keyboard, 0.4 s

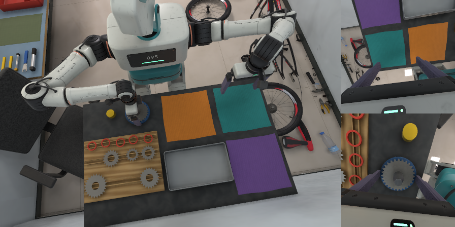R -196 915 318, 0 100 0, -16 0 99, 128. L 267 721 349, 0 100 0, -99 0 -15, 128. Base. Camera 939, -2 95 32, 100 3 0

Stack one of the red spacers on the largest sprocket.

R> r7 w1 x1
